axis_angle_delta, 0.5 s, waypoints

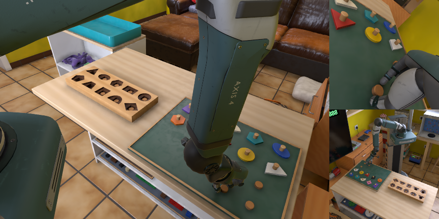R 130 -460 25, 0 0 -100, 12 -99 0, 15, tips 15 26 124, 15 69 125, 7 44 74. Base. Camera -133 -208 559, 74 -18 -64, -20 -98 5

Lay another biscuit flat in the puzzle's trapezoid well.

position: 0.0 0.0 -0.2; rotation: -0.99 -0.09 0.06 0.1; gripper: 0.3; thumb: 0.0 0.8 0.0; index: 0.0 -0.6 0.0; middle: 0.0 0.0 0.0
base: 0.0 0.0 0.0
